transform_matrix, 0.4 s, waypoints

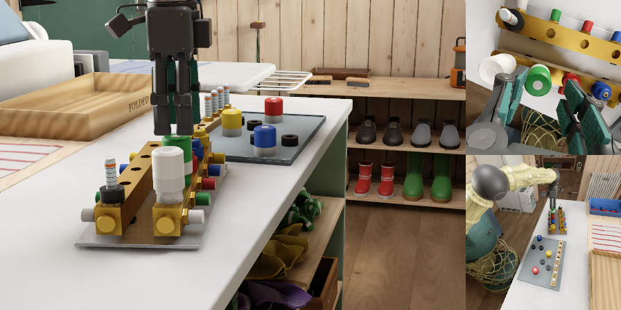R 684 287 145, -1 0 -100, 6 -100 0, 52. Camera 471 1144 350, 15 -95 -28, -99 -15 -2
matrix: 0.998 0.057 -0.005 0.684 0.057 -0.998 0.001 0.287 -0.005 -0.002 -1.000 0.145; gripper: 0.052

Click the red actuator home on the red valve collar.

matrix: 0.998 0.065 -0.013 0.663 0.065 -0.998 0.005 0.135 -0.013 -0.006 -1.000 0.153; gripper: 0.058
